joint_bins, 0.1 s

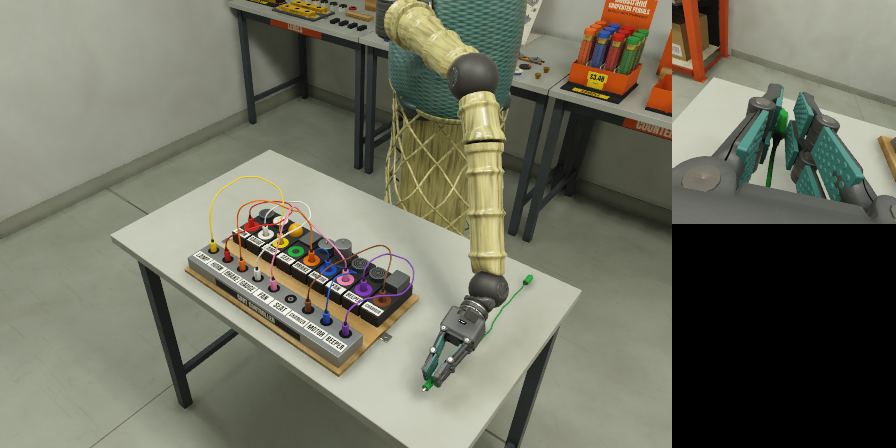R joints 95 -13 -8 59 -107 -47 -32, 1061 -243 76, 72 -62 -31, -66 -75 -1, 14. Torso joints 810. Base. Camera 1810 -466 1034, -80 2 -60, 4 100 -1

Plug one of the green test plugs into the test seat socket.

129 128 128 130 128 128 129 0 128 128 128 128
